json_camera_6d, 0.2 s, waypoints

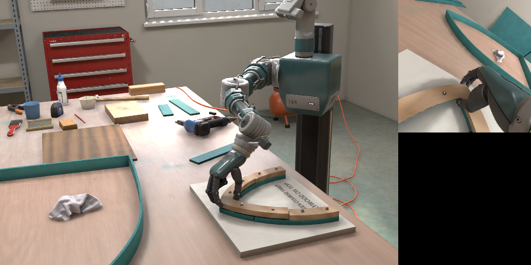R 79 192 1383, 7 98 20, -95 13 -30, 33, tips 16 23 125, 24 71 126, 7 71 125, -10 43 56, -22 42 51. Base. Camera 684, -4 -95 -32
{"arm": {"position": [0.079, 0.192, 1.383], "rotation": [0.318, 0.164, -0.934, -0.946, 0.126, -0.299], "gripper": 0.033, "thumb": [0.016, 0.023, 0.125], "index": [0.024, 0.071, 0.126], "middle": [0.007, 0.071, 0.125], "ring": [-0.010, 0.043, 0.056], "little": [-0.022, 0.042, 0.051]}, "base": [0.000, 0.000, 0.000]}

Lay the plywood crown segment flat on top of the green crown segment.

{"arm": {"position": [0.079, 0.195, 1.384], "rotation": [0.317, 0.164, -0.934, -0.946, 0.127, -0.299], "gripper": 0.018, "thumb": [0.017, 0.042, 0.120], "index": [0.022, 0.060, 0.124], "middle": [0.007, 0.062, 0.122], "ring": [-0.011, 0.042, 0.056], "little": [-0.022, 0.042, 0.051]}, "base": [0.000, 0.000, 0.000]}
